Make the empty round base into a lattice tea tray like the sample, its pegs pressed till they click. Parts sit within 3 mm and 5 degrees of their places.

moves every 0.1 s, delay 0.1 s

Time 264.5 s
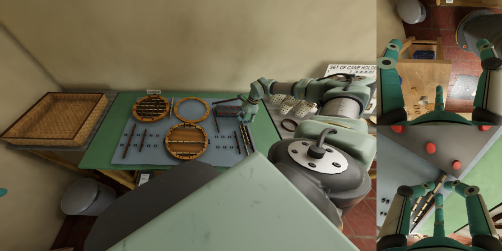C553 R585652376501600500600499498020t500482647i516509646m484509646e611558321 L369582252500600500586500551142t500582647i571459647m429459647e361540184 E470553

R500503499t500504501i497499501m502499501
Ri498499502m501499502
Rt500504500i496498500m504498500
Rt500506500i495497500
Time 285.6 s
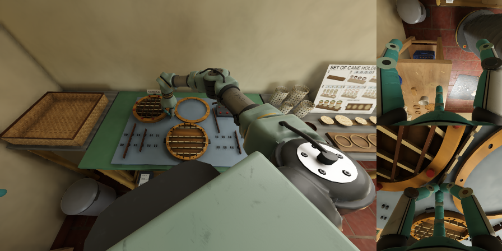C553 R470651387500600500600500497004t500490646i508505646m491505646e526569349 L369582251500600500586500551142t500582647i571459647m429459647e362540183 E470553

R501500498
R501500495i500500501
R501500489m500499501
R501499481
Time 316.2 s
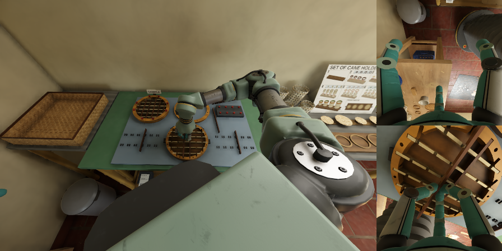C553 R494646340495600500600505498001t500489647i506505645m495504646e565570348 L369582252500600500586500551142t500582647i571459647m429459647e361540184 E470553

hold
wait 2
R500501499501499501500
R500503499502499502500
R500505499
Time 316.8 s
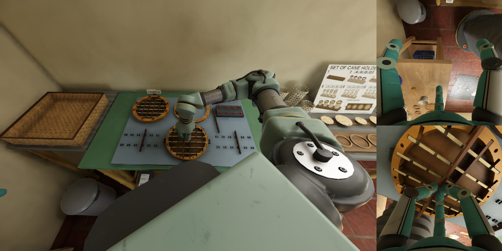C553 R493646340495600501600505498001t500489647i506505645m495504646e564570348 L369582252500600500586500551142t500582647i571459647m429459647e361540184 E470553

R501505500
R501504500
R501504500
R501504499
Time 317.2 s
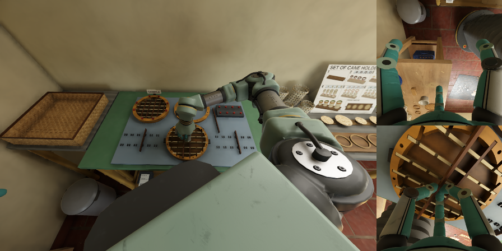C553 R493648340493600502600507499001t500489647i506505645m495504646e565571348 L369582252500600500586500551142t500582647i571459647m429459647e361540184 E470553

R501504499
R501504499
R501504499
hold
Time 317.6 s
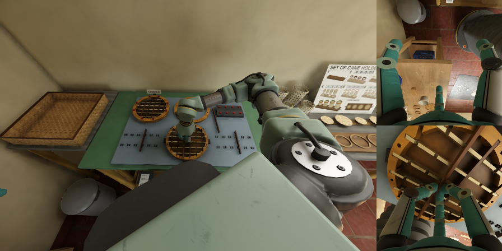C553 R493650340493600502600507499001t500489647i506505645m495505646e565572347 L369582252500600500586500551142t500582647i571459647m429459647e361540184 E470553

hold
Rm515490489
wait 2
Rt500508496i492495495m508495495
Rt500499500i499500500m501500500
Rt500498500i501501500m499501500
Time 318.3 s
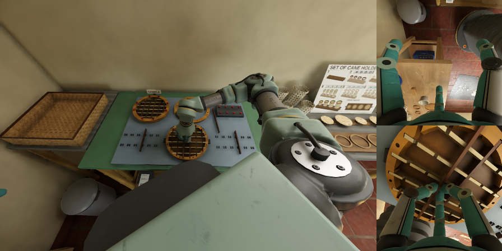C553 R493651340493600502600507499002t500489647i506505646m495505646e565573347 L369582252500600500586500551142t500582647i571459647m429459647e361540184 E470553

Rt500498500i502501500m497501500
Rt500497500i503502500m496502500
hold
hold
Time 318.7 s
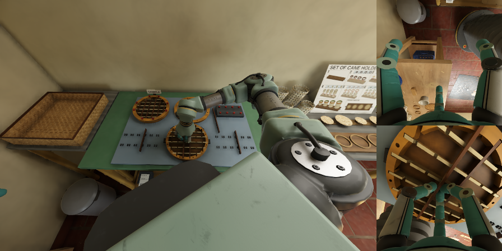C553 R493651340493600502600507499006t500485647i507506645m494506645e565573347 L369582252500600500586500551142t500582647i571459647m429459647e361540184 E470553

Rt500500499i503501501m495501501
R501498500t500499499i506502501m492503501
R501495500i508502501m490503502
R501491500i509502502m489503503
R502487500t500501500i510502503m489503504
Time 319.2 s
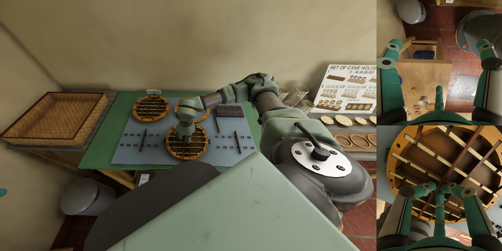C553 R493650341493600502600507499011t500483647i509507644m491508644e565572347 L369582252500600500586500551142t500582647i571459647m429459647e361540184 E470553

R507485506500503500500t500498500i511504503m488504503
R516484516500508500500i503502501m493503501
R527486530500514500500i499501499m500500499
R540492543501520499500i497499499m504499499
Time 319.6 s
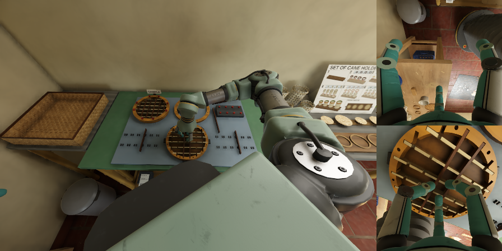C553 R496645344493600502600507494027t500482647i519510647m478511648e567570347 L369582252500600500586500551142t500582647i571459647m429459647e361540184 E470553

R549496552501524499500m505499499
R554499558502526499500m503499500
R556499559502527500500
R555499560502528500500
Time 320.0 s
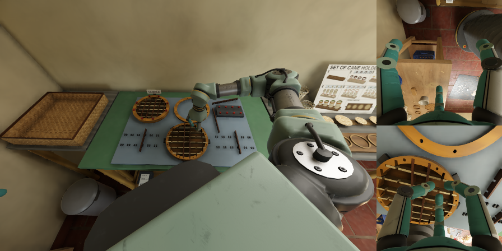C553 R511644361495600505594506468022t500481647i517509646m483510647e579566344 L369582252500600500586500551142t500582647i571459647m429459647e361540184 E470553

R556499560502528500500
R555499560502528500500
R556499560503528500500
R555499560503528500500
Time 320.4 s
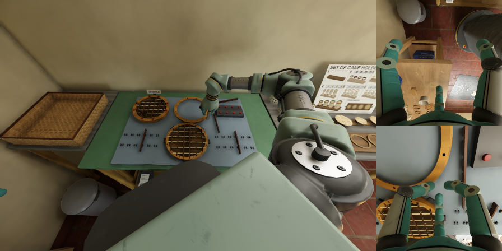C553 R530644382497600508579507439022t500481647i517509646m483510647e587565340 L369582252500600500586500551142t500582647i571459647m429459647e361540184 E470553

R556499560503528500500
R555498560503528501500
R554499559504527501500
R553498557504526501500
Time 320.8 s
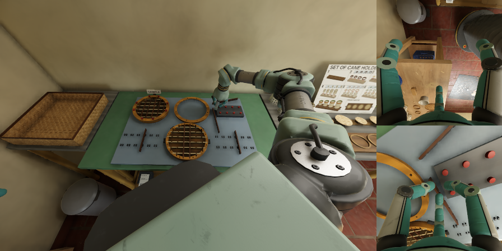C553 R548644402500599511555509417022t500481647i517509646m483510647e587565339 L369582252500600500586500551142t500582647i571459647m429459647e361540184 E470553

R547499551504524501500
R539498541503520501500
R527500529503514501500
R516503516502508500500
